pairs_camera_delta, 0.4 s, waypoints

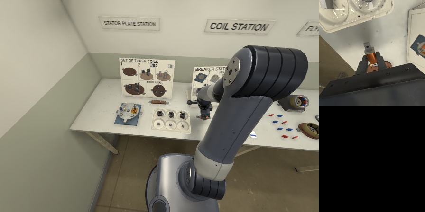R 297 70 712, 29 60 74, 8 -79 61, 26. Base. Head 6 53. Camera 1531, 0 -61 -80

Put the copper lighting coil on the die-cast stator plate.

position x=-54 y=-31 z=-32 rotation rx=+10.7 ry=+5.6 rz=+19.0 grip=-26 | base forward=+0 left=+0 turn_left=+0.0 | head pan=-0.1 tilt=+0.0
